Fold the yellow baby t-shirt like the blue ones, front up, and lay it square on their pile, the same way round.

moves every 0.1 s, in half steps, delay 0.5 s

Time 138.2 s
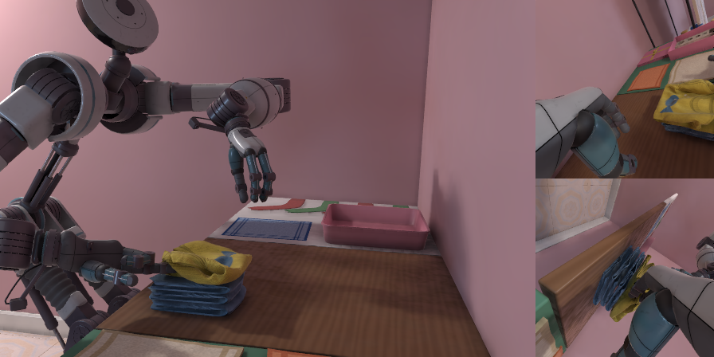C509 R452586480594509466533514593085t521487652i521629653m508555593e300584533 L495560552511598483447520582040t521472653i530412654m506412654e508500695

R477500506e499522529
R477500506e499522529
R477500506
R477502506
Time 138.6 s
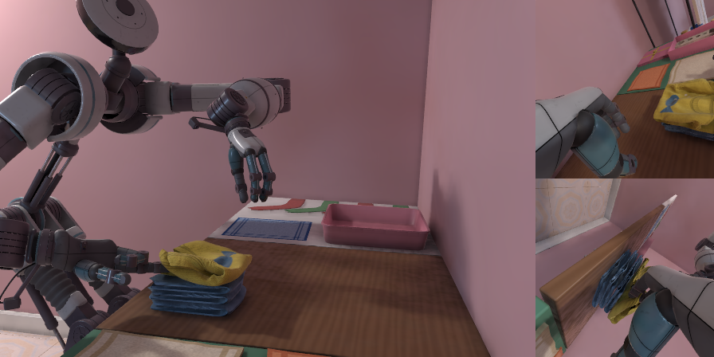C509 R448586481594509466533514593085t521487652i521629653m508555593e297585536 L495560552511598483447520582040t521472653i530412654m506412654e508500695

R480498504
R480498504
R480496502
R481496500502500501500
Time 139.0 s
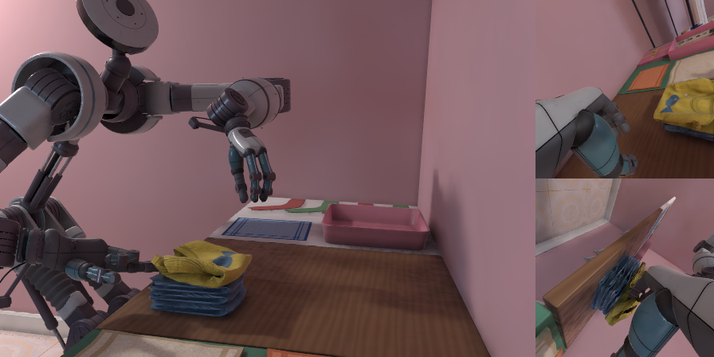C509 R444586482594509466533514593085t521487652i521629653m508555593e296589542 L495560552511598483447520582040t521472653i530412654m506412654e508500695

R484494499
R485494500
R488494498499500502500
R490496499
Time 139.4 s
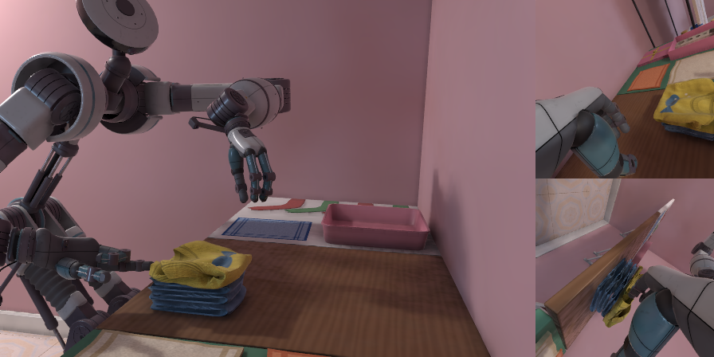C509 R439586483594509466533514593085t521487652i521629653m508555593e294588545 L495560552511598483447520582040t521472653i530412654m506412654e508500695

R494496500
hold
R498500499
hold
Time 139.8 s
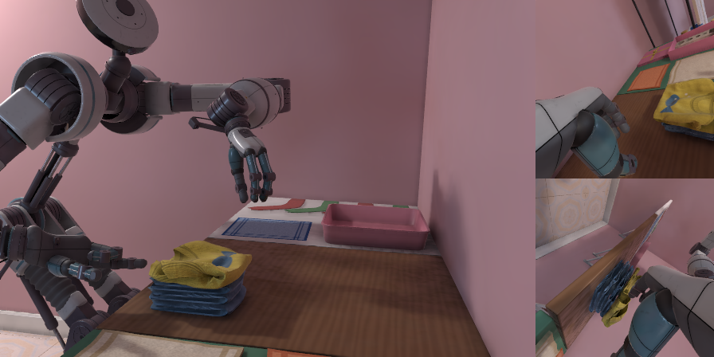C509 R436585483594509466533513594085t521487652i521629653m508555593e292588546 L495560552511598483447520582040t521472653i530412654m506412654e508500695

hold
hold
hold
hold
